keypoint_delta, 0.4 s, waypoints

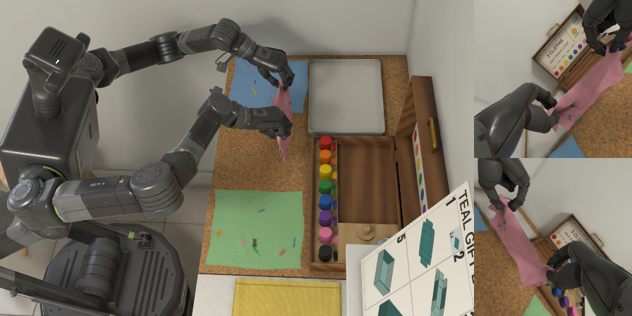R 10 1260 1119, 34 94 -3, 90 -32 30, 0, tips 16 41 123, 24 56 125, 6 55 125, -10 43 56, -22 41 51. L 27 1261 1314, 34 94 -3, -87 32 37, 1, tips 16 -41 123, 23 -57 125, 7 -57 125, -10 -43 56, -22 -41 51. Base. Camera 1433, -6 77 64, 100 8 0

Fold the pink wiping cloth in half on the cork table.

R506540502496501495504499498t500506497i499496499m500497499r500500500l500500500 L505541498507497497499499501t500494498i499504499m500504498r500500500l500500500 B500500500
